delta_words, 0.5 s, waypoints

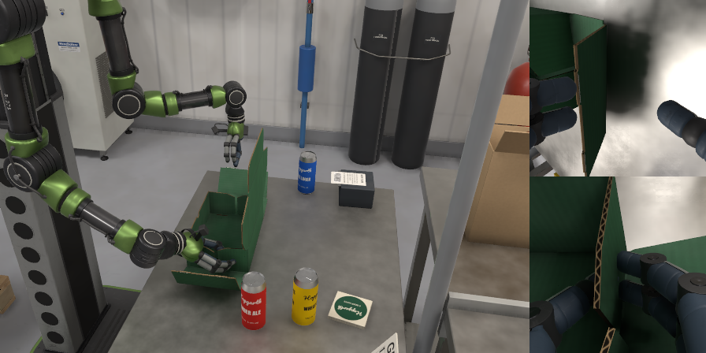R -87 904 1035, 86 51 4, 0 8 -100, 0, tips 0 -8 145, 12 7 146, -12 5 144. L -97 848 1474, -6 75 -66, 17 66 73, 55, tips 0 36 134, 12 -36 135, -12 -36 135. Base. Camera 943, 1 52 85, 100 -1 0

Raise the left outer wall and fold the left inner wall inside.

R left 2 down 8 away 2 tipright 4t500524486i500480490m500484493 L left 8 down 45 near 42 tipnear 6 tipleft 1 open 1t500500500i500500500m500500500 B500500500
